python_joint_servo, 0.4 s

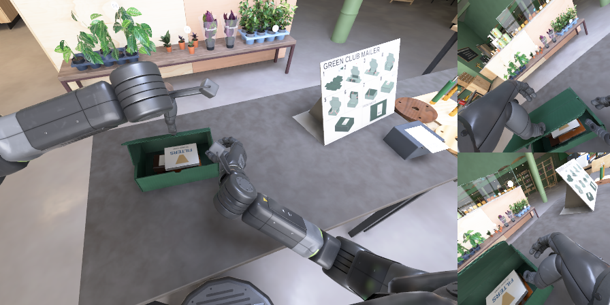R joints 21 16 -49 119 -31 -81 128, 490 -50 130, 72 49 -48, 56 -83 -1, 37, tips 15 20 125, 23 72 126, 6 71 125, -10 41 61, -22 40 55. L joints 84 27 -75 114 39 -98 80, 505 57 246, 19 1 -98, -98 -7 -19, 57, tips 15 -12 124, 24 -83 125, 6 -83 125, -10 -40 66, -21 -39 59. Torso joints 290. Base. Head -10 48. Camera 90 -13 596, 63 -12 -77, -17 -98 1
right.servo_j([0.368, 0.282, -0.862, 2.084, -0.541, -1.420, 2.227])
right.gripper.move(0.037)
right.move_thumb(0.015, 0.020, 0.125)
right.move_index(0.023, 0.072, 0.126)
right.move_middle(0.006, 0.071, 0.125)
right.move_ring(-0.010, 0.041, 0.061)
right.move_little(-0.022, 0.040, 0.055)
left.servo_j([1.461, 0.472, -1.302, 1.984, 0.680, -1.716, 1.388])
left.gripper.move(0.057)
left.move_thumb(0.015, -0.012, 0.124)
left.move_index(0.024, -0.083, 0.125)
left.move_middle(0.006, -0.083, 0.125)
left.move_ring(-0.010, -0.040, 0.066)
left.move_little(-0.021, -0.039, 0.059)
torso.move(0.290)
base.move(0.000, 0.000, 0.000)
head.move(-0.175, 0.838)

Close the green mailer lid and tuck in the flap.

right.servo_j([0.360, 0.501, -0.834, 2.111, -0.318, -1.059, 2.254])
right.gripper.move(0.078)
right.move_thumb(0.015, 0.000, 0.125)
right.move_index(0.024, 0.093, 0.125)
right.move_middle(0.006, 0.093, 0.126)
right.move_ring(-0.010, 0.041, 0.065)
right.move_little(-0.022, 0.040, 0.058)
left.servo_j([1.461, 0.472, -1.303, 1.984, 0.680, -1.715, 1.387])
left.gripper.move(0.059)
left.move_thumb(0.015, -0.009, 0.124)
left.move_index(0.024, -0.084, 0.125)
